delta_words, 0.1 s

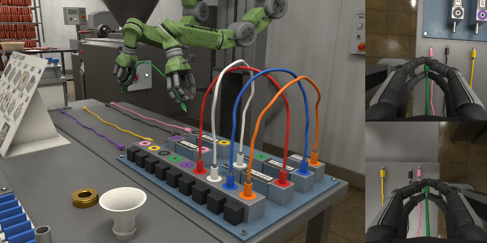R -272 243 1434, -27 93 26, 74 2 67, 0, tips 18 -2 144, 18 6 146, -18 10 147, -18 -9 147. L 8 245 1104, 23 92 -31, -76 -3 -65, 0, tips 18 1 145, 18 -7 148, -18 -7 146, -18 12 147. Base. Camera 355, 0 29 96, 100 0 0

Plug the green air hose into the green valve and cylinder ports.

R left 4 up 38 near 32 tipnear 6 ccw 5 tipright 3t500536470i500450448m500446446r500553447 L left 12 up 39 away 3 tipaway 5 ccw 3 tipleft 8t500462467i500554442m500552447r500445448 B500500500
